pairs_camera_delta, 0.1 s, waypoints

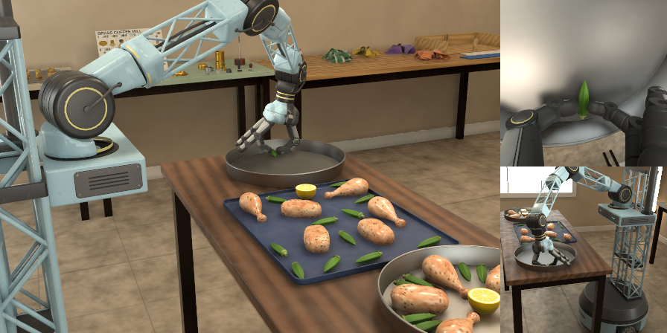R 77 -48 2028, -20 94 27, -96 -14 -22, 12, tips 0 -20 158, 30 114 166, 0 16 161, -30 114 166. Base. Camera 604, -3 -95 -31

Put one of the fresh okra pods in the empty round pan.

position x=+0 y=-1 z=+0 rotation rx=+0.1 ry=+0.5 rz=+0.1 grip=+5 thumb thumb_x=+0 thumb_y=-3 thumb_z=+0 index index_x=+0 index_y=+2 index_z=-1 middle middle_x=+0 middle_y=+4 middle_z=+0 ring ring_x=+0 ring_y=+2 ring_z=-1 | base forward=+0 left=+0 turn_left=+0.0
